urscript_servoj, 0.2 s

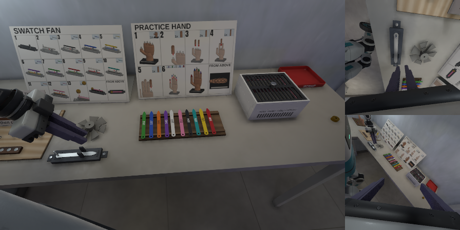R joints 78 120 -39 116 -34 80 -56, 300 -362 423, 54 55 -64, 83 -47 29, 128. L joints 74 104 -90 120 106 -55 -48, 344 382 79, 25 -38 -89, 83 56 0, 17. Torso joints 352. Base. Head 17 49. Camera 144 23 518, 63 19 -75, 29 -96 0
servoj([1.3572, 2.1022, -0.6880, 2.0295, -0.5854, 1.3979, -0.9733]) # right
rq_move(0) # right
servoj([1.2893, 1.8118, -1.5712, 2.1031, 1.8472, -0.9555, -0.8323]) # left
rq_move(221) # left
set_torso([0.352])
set_base([0.000, 0.000, 0.0000])
set_head([0.2994, 0.8487])

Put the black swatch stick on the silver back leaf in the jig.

servoj([1.2670, 1.6869, -1.5063, 2.1988, 1.5980, -0.9030, -0.2955]) # left
set_base([0.000, 0.000, 0.0003])
